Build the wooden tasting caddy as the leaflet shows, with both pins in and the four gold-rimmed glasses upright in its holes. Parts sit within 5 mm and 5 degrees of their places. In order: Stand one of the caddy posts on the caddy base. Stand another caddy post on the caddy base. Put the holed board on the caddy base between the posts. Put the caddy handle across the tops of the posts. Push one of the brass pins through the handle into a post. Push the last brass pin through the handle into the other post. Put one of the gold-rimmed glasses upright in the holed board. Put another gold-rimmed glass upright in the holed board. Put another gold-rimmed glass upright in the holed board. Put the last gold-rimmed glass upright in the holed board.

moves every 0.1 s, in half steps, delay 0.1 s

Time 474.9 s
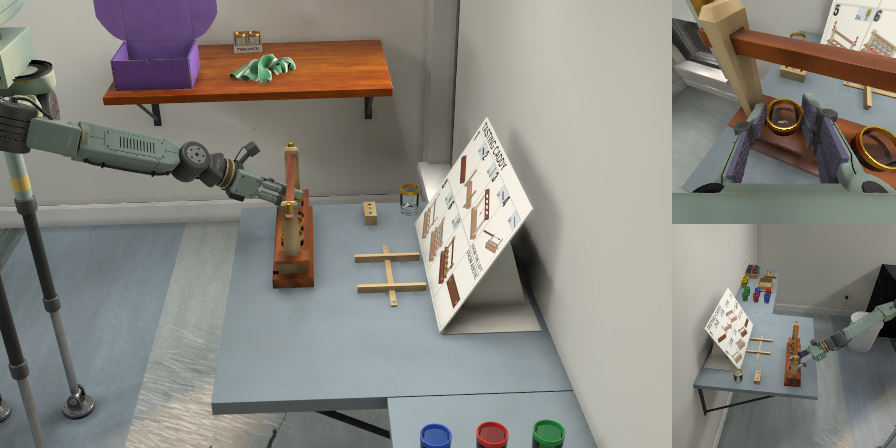C530 R469712658580549533539499408045e344646605

hold
R500500500500500500510
R500500500500500500508
hold
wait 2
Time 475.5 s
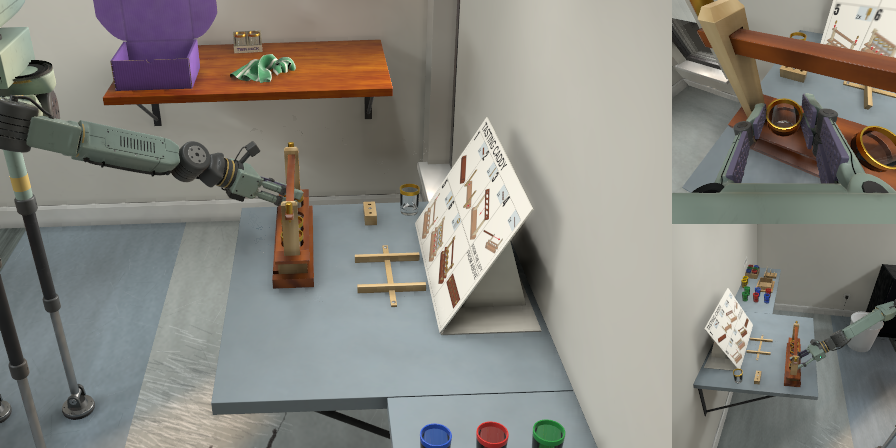C530 R469712658580549533539499408045e344646605

hold
hold
hold
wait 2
R479488492
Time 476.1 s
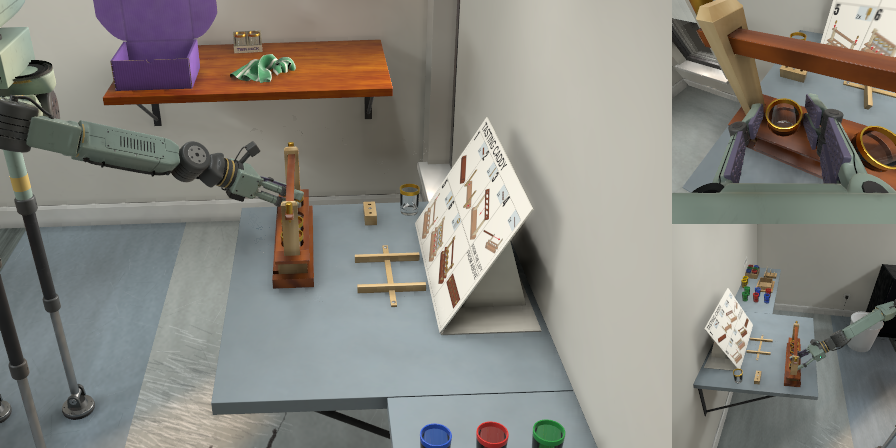C530 R469712658580549534539499408053e344646605

R456474485
R444468495
R444476518500500500521
R449490552e457536480
